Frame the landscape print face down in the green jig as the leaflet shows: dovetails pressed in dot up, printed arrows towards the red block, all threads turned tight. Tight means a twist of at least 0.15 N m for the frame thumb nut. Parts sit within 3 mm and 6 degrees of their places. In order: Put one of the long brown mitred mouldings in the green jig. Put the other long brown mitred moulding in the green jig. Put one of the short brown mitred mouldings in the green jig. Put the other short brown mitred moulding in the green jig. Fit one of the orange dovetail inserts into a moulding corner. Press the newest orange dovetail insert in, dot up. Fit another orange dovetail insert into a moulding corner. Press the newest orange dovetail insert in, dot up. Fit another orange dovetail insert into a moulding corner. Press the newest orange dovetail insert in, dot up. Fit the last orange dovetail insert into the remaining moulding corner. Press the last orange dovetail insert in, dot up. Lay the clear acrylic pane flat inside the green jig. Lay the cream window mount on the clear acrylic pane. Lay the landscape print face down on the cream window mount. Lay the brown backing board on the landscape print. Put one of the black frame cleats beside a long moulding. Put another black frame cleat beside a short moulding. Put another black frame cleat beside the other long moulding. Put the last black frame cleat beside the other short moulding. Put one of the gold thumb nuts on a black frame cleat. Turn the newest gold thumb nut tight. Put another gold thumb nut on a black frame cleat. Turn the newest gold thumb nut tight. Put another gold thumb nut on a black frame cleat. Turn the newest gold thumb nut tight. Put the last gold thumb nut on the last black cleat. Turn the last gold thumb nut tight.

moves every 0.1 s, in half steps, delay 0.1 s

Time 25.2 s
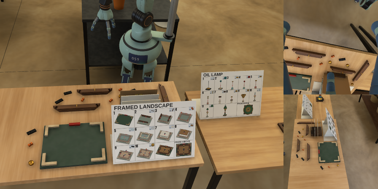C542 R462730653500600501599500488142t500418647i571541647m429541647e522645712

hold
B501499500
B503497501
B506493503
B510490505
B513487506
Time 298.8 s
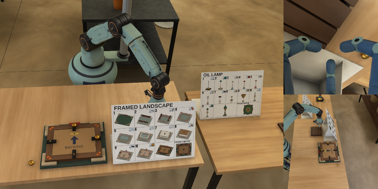C542 R546786525501600497597500524035t500474633i522513633m478513633e489678579

R614524514503446503500
R599526512503452500500
R566530508501468499500
R538530505500482500500
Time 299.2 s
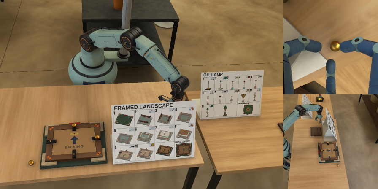C542 R570792528499600500581500559035t500474633i522513633m478513633e505696578

R516518502500492500500
hold
R500500500
hold
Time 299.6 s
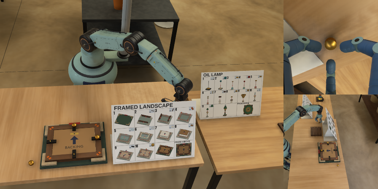C542 R573795528499600500577501563035t500474633i522513633m478513633e509702578

R500502500
R499516499
R499528499
R500532500
R500526500499500499500
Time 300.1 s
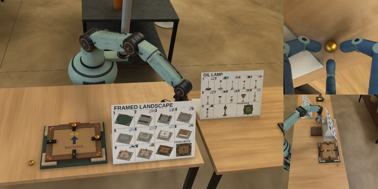C542 R573798528499600500578501563035t500474633i522513633m478513633e509704578

R500516500
hold
hold
Rt500506500i495497500m505497500
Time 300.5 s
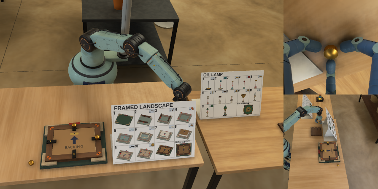C542 R573802528500600500578500563035t500474633i522513633m478513633e509705577

Rt500502499i497498499m502498499
Rt500508496i489493493m511493494
Rt500503500i496497500m504498500
Rm503499502
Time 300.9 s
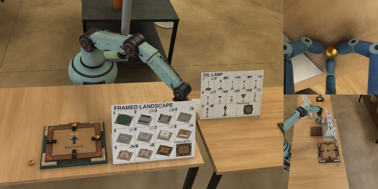C542 R573802528500600500578500563021t500480631i515509630m484509630e509705577

Rt500502499i496498498m504498498
Rt500510493i485492488m515491488
Rt500516487i477487478m522487478
Rt500516489i478488480m522488480
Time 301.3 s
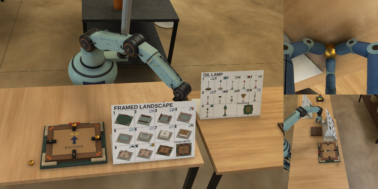C542 R573802528500600500578500563019t500482631i515508630m485508630e509705577

hold
hold
R496478499m521488481
R486456497t500514489i479488481
R455448491500498500500
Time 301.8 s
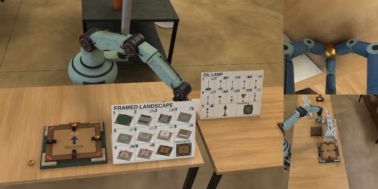C542 R573800528499600500578500563019t500482631i515508630m485508630e509704578

R421450482500496500500t500514490i479488482m520488482
R396456474497494500500
R379466471497494500500
R373476471499494501500
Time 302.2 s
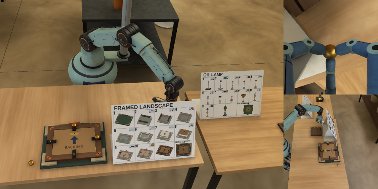C542 R557789525500600499576501565019t500482631i514508631m485508630e498689578

R373482471499494501500t500513491i480489482m520489483
R372488469499494501500
R372490469499494501500i480489483
R372494469499494501500
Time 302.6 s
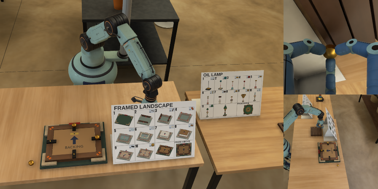C542 R529785518501600497573501569019t500482631i514508631m485508630e482676577

R372496469497494500500
R374496466497494500500
R374496466499494501500
R372498463500494503500
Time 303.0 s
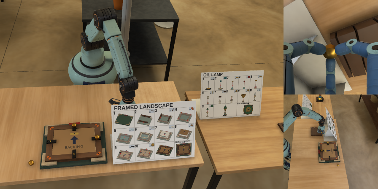C542 R501784511502600496569502572019t500482631i514508631m485508630e468669577

R373500459500492503500
R377500458500492503500
R376500456501494501500
R376500454501494501500
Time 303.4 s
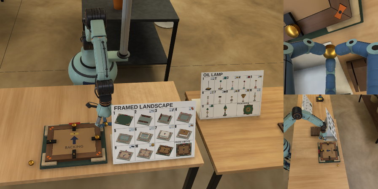C542 R473784503502600496565502576019t500482631i514508631m485508630e457669574

R377502452500494503500
R379502454503494503500
R376502451503494503500
R377502449501494501500
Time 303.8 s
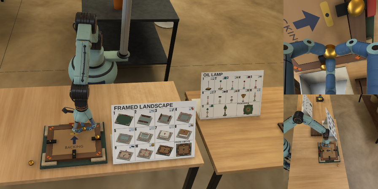C542 R446784493501600498561501579019t500482631i514508631m485508630e446674567

R379504451501494501500
R389506455503494503500
R404510462503494503500
R431516473
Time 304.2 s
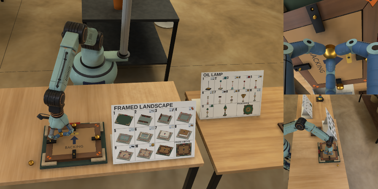C542 R420785483501600500558499582019t500482631i514508631m485508630e434684560

R461520483499498501500
R485514493
R496504499
hold
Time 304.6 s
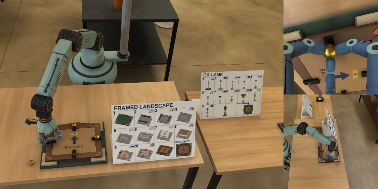C542 R409788478501600501556499583019t500482631i514508631m485508630e429691556

hold
hold
R503504500
R503508500500500503500
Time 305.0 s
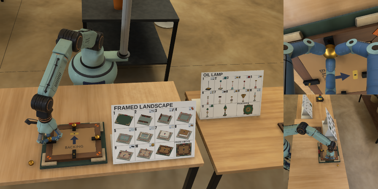C542 R409788478500600500556500583019t500482631i514508631m485508630e429691556

R501510501
R500508500t500512492i480489482m520490483
R500508500
R500508500
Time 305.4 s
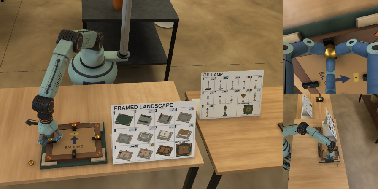C542 R409790479499600501556500583019t500482631i514508631m485508630e429691556

R500506500
hold
Rt500513492i479489481m521489483
hold
R500506500500504500500
R500504500500524500500
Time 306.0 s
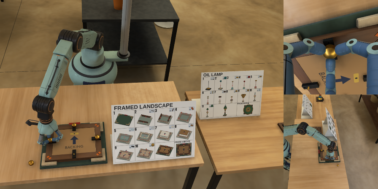C542 R409791479499600500556500583019t500482631i515508630m485508630e429692555

R500502500500550500500
R501500499500580500500
R501500499501604499500
R501502499501614499500
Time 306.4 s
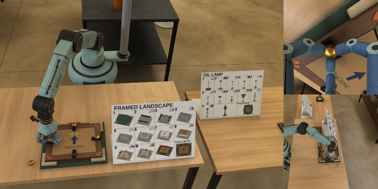C542 R409791479499600501587501549019t500482631i515508631m485508630e429692555

R500502497500614500500
R499502499500614500500
R499502499500614500500
R499502499500614500500
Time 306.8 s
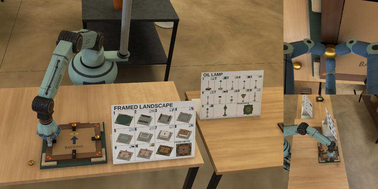C542 R409791478500600501594501465019t500482631i515508630m485508630e429692555

R500502500501616499500
R500502500501614499500
R499502499500614500500
R499502501500614500500
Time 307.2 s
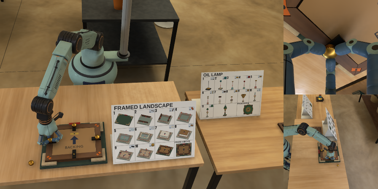C542 R409791478500600502534501406019t500482631i515508630m485508630e429693555

R499502501499616499500
R499502501500614500500
R499502501500614500500
R500502500500614500500
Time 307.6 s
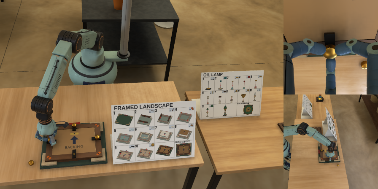C542 R409791478501600501450501414019t500482631i515508630m485508630e428692555

R500502500499614499500
R499502501499616499500
R499502501500614500500
R500502500500614500500
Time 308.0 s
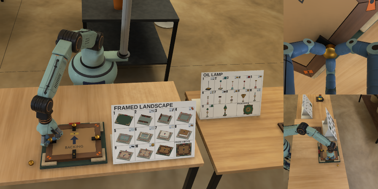C542 R409791478501600500402501483019t500482631i515508631m485508630e428692556

R501502501500616500500
R501502501500614500500
R500502500500614500500
R500502500500614500500
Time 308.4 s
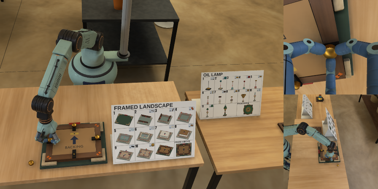C542 R409791479500600500423500564019t500482631i515508631m485508630e429691556

R501502499500610500500t500510494i483492486m516491488
R501502499500592500500t500504498i493497496m506497496
R501502499500562500500t500499500i501500500m499500500
R500502500500510500500t500497500i503501500m497501500
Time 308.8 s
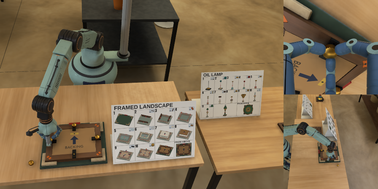C542 R409791479500600500487500599019t500481631i515508631m485509630e429691556

R500502500500460500500t500497500m498501500
R500500500501422501500i501501500
R501500499501396501500
R501500499500388500500t500500501i501501501m499501501
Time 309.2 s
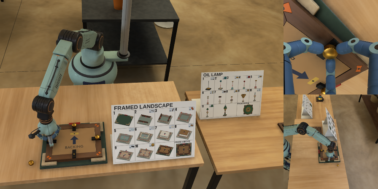C542 R409791479499600500452499588024t500478631i517509631m483510631e429692555

R500500500500384500500i502501501m498501501
R500498500500384500500t500500501
R500498500500384500500
R500500500501384501500t500499501i501501501m499501501
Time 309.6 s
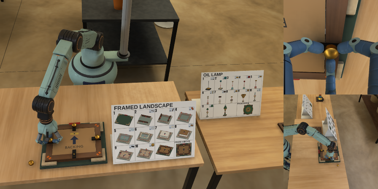C542 R409791479500600500402500519027t500478632i519510632m482510631e429692556

R500500500501384501500
R500500500500384500500
R499500499500384500500
R500500500501384501500
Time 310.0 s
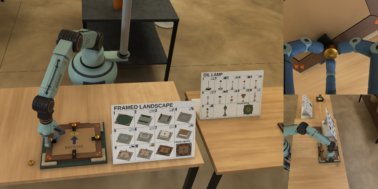C542 R409791479499600500423499436029t500478633i519511632m481511632e429691556

R500500500501386501500
R500500500501384499500
R500500500501386499500
R500500500500384500500
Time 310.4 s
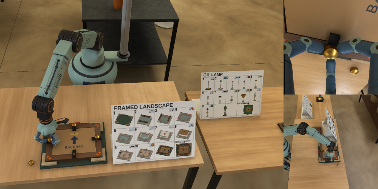C542 R409791479500600500499500400029t500477633i519511632m481511632e429692555

R500500500500384500500
R500500500501384501500
R499500499500384503500
R501500499500384500500
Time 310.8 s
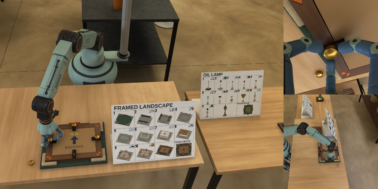C542 R409791479500600501577501436029t500477633i519511632m481511632e429692555

R501498499500384500500
R500500500500386500500
R500500500500386500500
R500500500500384500500
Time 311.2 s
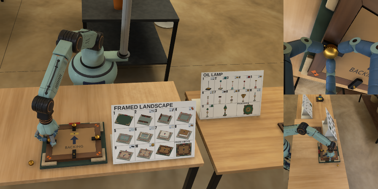C542 R409791478500600500598500518029t500477633i519511632m481511632e429692555

R500500500500388500500t500505500i496498500m504498500
R500500500500410500500
R500500500500436500500t500505500i496498500m504498500
R500500500500464500500t500503498i495497497m505497497
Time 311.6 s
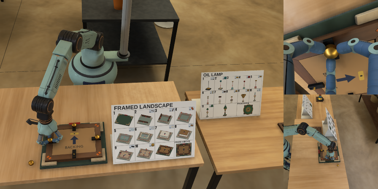C542 R409791478500600501560499580022t500481633i517510633m484510632e429692555

Rt500508494i489492491m511493492
Rt500511492i485490488m514492489
Rt500508495i489492492m511494492
Rt500505497i493495496m507496496
Rt500504497i494495496m506497496
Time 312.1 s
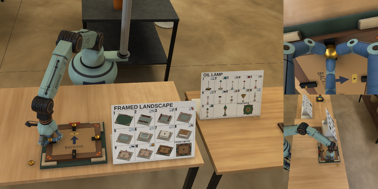C542 R409791478500600501552499586019t500482632i515510632m485508631e429692555

Ri495495496
R500496500t500504498m505498497
Rt500504498i495496497
hold
Ri496496497
Rt500503498m504498498
R500498500500508500500
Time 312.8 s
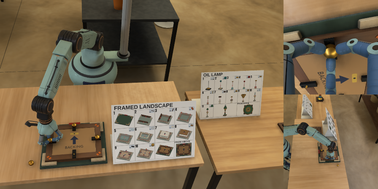C542 R409791478500600501552499586019t500482632i515509632m485509631e429692555

R500498500500524500500
R500498500500552500500
R499498501500582500500
R499498501500602500500
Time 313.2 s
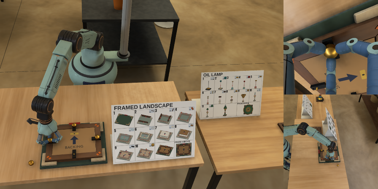C542 R409791478500600500574499567020t500482632i516508632m485509632e429692555

R500498500500608500500t500504497i494497496m504496497
R500498500500608500500t500505497i493496495m505496496
R500498500500608500500m505495496
R500498500500608500500i493496495m506496496
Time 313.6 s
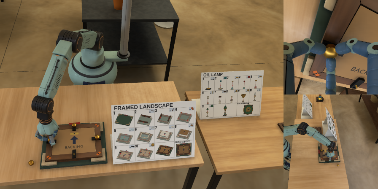C542 R409791478500600500600500492019t500482632i516508632m485509631e429692555

R500498500500608500500t500506497
R500498500501610499500t500506496i492496495m506496496
R500498500501608499500
R500500500500608500500
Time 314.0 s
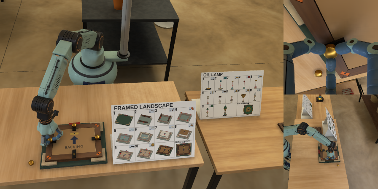C542 R409791478500600501562500422019t500482632i516509632m486509631e429692555

R501500501500608500500
R501498501500610500500
R500498500500608500500
R500498500500608500500
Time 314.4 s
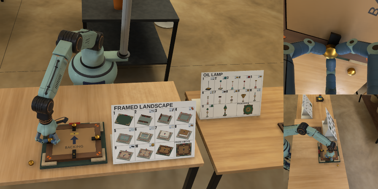C542 R409791478500600501485501401019t500482632i515509632m485509631e429692555

R500498500500608500500
R500498500500608500500
R500498500500608500500
R500498500500610500500
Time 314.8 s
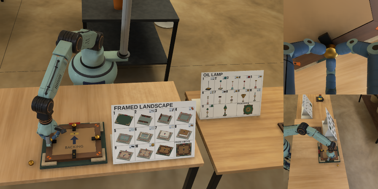C542 R409791478500600501418500443019t500482632i515509632m485509631e429692555

R500498500500608500500
R500498500500608500500
R500498500500608500500
R500498500499608501500
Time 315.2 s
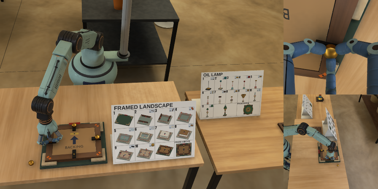C542 R409791478500600501403500522019t500482632i515509632m485509631e429692555

R500498500499608501500
R500498500500610500500
R500498500500608500500
R500498500500596500500t500503499i496497498m503497498
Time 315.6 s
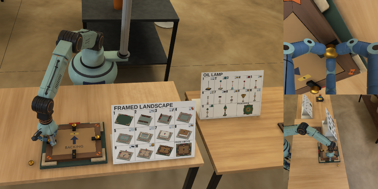C542 R409791478500600501451499587019t500482632i515509632m485509631e429692555

R500498500500576500500t500500501i499500500m501500500
R500498500500536500500t500498500i502501500m498501500
R500500500500484500500t500496499i503502499m497502499
R500500500500440500500t500497499
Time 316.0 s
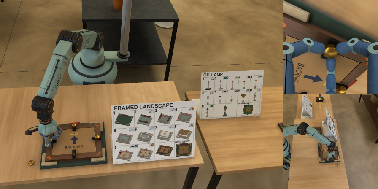C542 R409791478500600500489500599023t500480633i517510632m484510632e429692555

R500500500500406500500m498501500
R500500500500390500500i501501501m498501501
R500500500500384500500
R500500500500384500500t500499501
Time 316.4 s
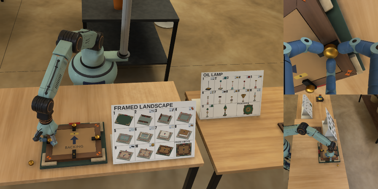C542 R409791478500600500427500568028t500478632i519511632m482511632e429692555

R500500500500384500500m499500501
R500500500500384500500i501500500
R500500500500384500500
R500500500500384500500
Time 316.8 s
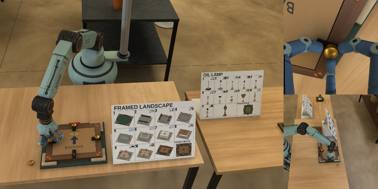C542 R409791478500600500401500487029t500477633i519511632m480511633e429692555

R500500500500384500500
R500500500500384500500
R500500500500386500500
R500500500500384500500
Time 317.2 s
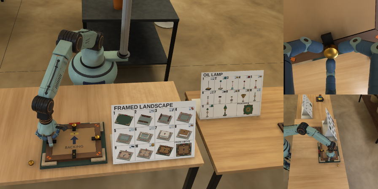C542 R409791478500600500447500415030t500477633i520511632m480511633e429692555

R500500500500384500500
R500500500500384500500
R500500500500384500500
R500500500501384501500
